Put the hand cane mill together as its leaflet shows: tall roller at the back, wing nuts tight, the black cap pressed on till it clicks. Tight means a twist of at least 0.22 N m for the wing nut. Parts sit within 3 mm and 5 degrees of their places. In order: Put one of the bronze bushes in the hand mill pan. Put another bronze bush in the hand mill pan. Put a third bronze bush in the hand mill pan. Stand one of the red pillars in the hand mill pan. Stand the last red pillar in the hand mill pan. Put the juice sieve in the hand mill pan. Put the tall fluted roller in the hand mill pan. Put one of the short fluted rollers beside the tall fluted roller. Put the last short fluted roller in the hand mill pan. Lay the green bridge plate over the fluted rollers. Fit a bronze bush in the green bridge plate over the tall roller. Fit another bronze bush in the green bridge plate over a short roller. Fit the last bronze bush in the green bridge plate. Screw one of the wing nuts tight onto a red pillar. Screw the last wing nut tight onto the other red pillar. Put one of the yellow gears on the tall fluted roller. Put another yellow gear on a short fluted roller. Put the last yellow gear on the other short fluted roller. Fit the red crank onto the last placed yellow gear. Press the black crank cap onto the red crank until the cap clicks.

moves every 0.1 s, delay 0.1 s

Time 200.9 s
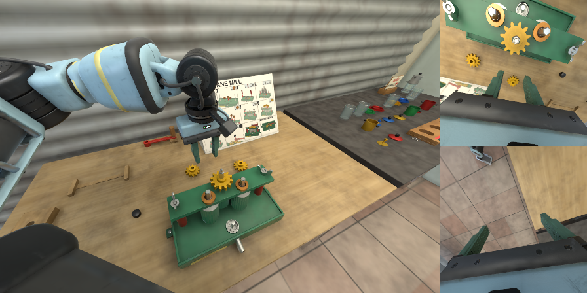C542 R607545292500600500475500597110e618494216 L483584327500600500410500456042e408533311 E517541

L476548533500505500500
L476546532501504500500
L477544530501504500500
L483535523501503500500
L489525514500502500500
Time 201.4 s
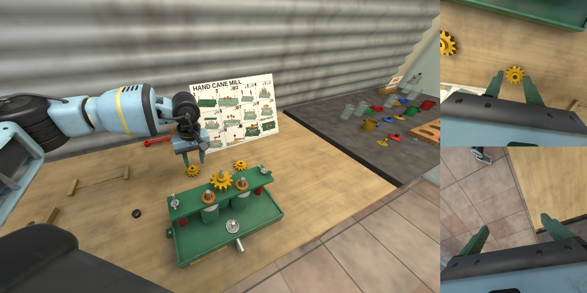C542 R607545292500600500475500597110e618494216 L471607343500600500407500463042e402544310 E517541

L495513507
hold
L501500500501500500500
hold
hold
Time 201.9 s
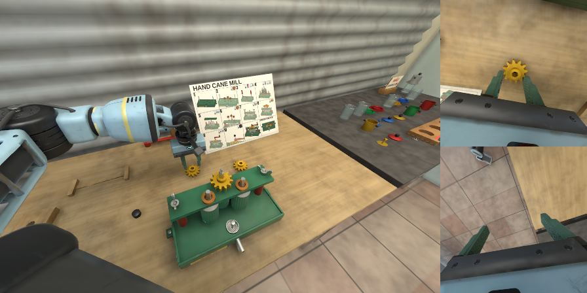C542 R607545292500600500475500597110e618494216 L469612345500600500407500464042e401546310 E517541

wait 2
L500505498
L499510497
L499512498
L499510499
L500506500
